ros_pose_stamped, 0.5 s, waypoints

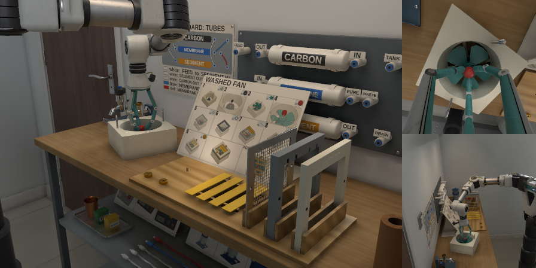R 552 -186 78, 0 0 -100, -58 -81 0, 22, tips 0 -17 199, 15 8 200, -15 9 199. Base. Camera -600 -951 513, 86 39 -32, 41 -91 -1
pose: {position: {x: 0.5516, y: -0.1864, z: 0.0782}, orientation: {x: -0.952, y: 0.307, z: 0.002, w: 0.000}}
gripper: {position: 0.0218}
thumb: {thumb_x: 0.0000, thumb_y: -0.0171, thumb_z: 0.1989}
index: {index_x: 0.0152, index_y: 0.0079, index_z: 0.1995}
middle: {middle_x: -0.0155, middle_y: 0.0087, middle_z: 0.1993}
base: {forward: 0.0000, left: 0.0000, turn_left: 0.000}

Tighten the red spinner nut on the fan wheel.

pose: {position: {x: 0.5513, y: -0.1870, z: 0.0796}, orientation: {x: -0.590, y: 0.807, z: 0.000, w: -0.002}}
gripper: {position: 0.0069}
thumb: {thumb_x: 0.0000, thumb_y: -0.0058, thumb_z: 0.1952}
index: {index_x: -0.0009, index_y: 0.0008, index_z: 0.1937}
middle: {middle_x: -0.0028, middle_y: 0.0005, middle_z: 0.1943}
base: {forward: 0.0000, left: -0.0001, turn_left: 0.000}
